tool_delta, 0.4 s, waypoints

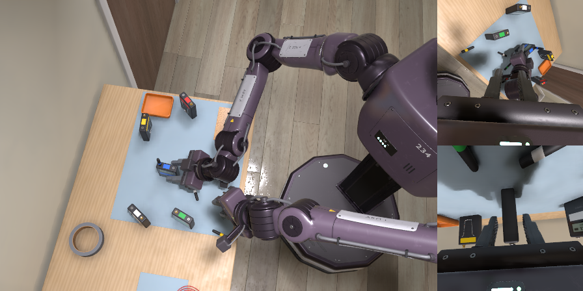R -141 1247 414, -75 64 18, -24 0 -97, 42. L 5 1018 244, -44 84 32, -52 -53 67, 26. Camera 1302, 0 93 37, 100 0 0

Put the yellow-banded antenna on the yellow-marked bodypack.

R496501488 L504495500498494482500
